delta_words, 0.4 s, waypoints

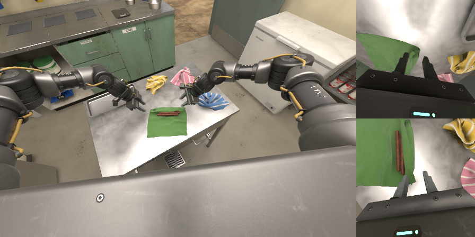R 26 613 472, -50 85 13, -20 -26 94, 38. L -208 616 436, 36 92 13, -12 -9 99, 38. Base. Head -7 60. Camera 1535, 0 87 50, 100 0 0

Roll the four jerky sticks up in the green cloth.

R right 47 down 3 near 5 tipnear 9 cw 6 tipright 7 L down 1 B500500500
